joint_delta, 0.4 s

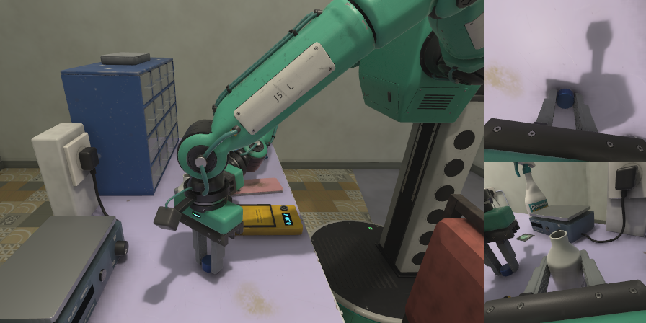R joints 74 -20 -113 47 -25 -28 -58, 704 365 58, 70 70 -17, 71 -71 0, 45. L joints -66 140 17 73 135 -48 52, 650 511 17, 0 1 -100, 77 -64 -1, 27. Torso joints 544. Camera 618 888 375, -5 -91 -41, -100 4 3

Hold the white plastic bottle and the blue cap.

R513511499529520486486490 L508499498504499496502490
